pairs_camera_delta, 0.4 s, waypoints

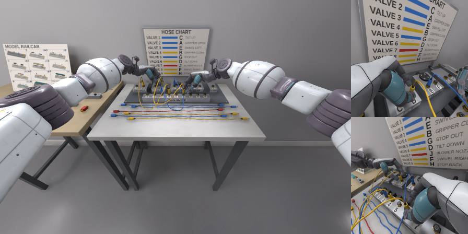R 63 -173 741, -66 72 21, -38 -57 73, 9, tips 21 37 153, 23 79 155, 9 54 93. L -108 -248 826, 68 63 37, -25 68 -69, 6, tips 22 -39 153, 24 -77 154, 9 -53 82. Base. Head 0 40. Camera 1270, 0 -77 -64

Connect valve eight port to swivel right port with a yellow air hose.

R: position x=+54 y=-68 z=-46 rotation rx=+0.8 ry=+2.7 rz=-2.0 grip=+1 thumb thumb_x=+0 thumb_y=+0 thumb_z=+0 index index_x=+0 index_y=+0 index_z=+0 middle middle_x=+0 middle_y=-1 middle_z=+0 | L: position x=-41 y=-51 z=-71 rotation rx=+0.8 ry=-2.3 rz=+2.2 grip=+3 thumb thumb_x=+0 thumb_y=+1 thumb_z=+0 index index_x=+0 index_y=-2 index_z=+1 middle middle_x=+0 middle_y=+0 middle_z=+9 | base forward=+0 left=+0 turn_left=+0.0
